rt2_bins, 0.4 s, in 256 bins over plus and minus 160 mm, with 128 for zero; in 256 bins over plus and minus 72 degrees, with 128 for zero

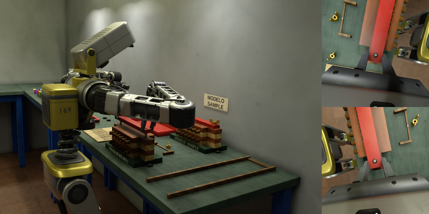R 281 -118 1026, 0 39 -92, 100 0 0, 36. L 280 160 1026, 0 -38 -93, -100 0 0, 36. Base. Camera -403 -1316 1400, 52 83 -19, 85 -53 3

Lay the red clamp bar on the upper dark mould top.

0 128 128 109 128 128 128 202 128 128 110 128 128 128 203 128 128 128
